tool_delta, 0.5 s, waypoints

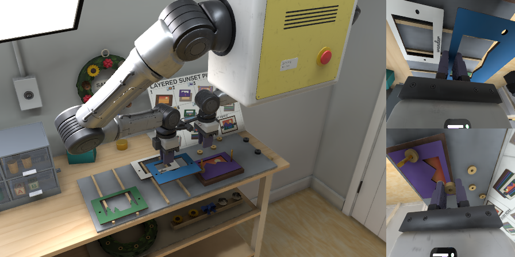R 54 711 1100, -1 100 0, -48 0 88, 22. L -86 711 990, -1 100 0, 48 0 -88, 13. Base. Camera 814, 1 51 86, 100 -1 0

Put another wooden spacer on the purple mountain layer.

R423427490501499500478 L546483495500500500487 B500500500
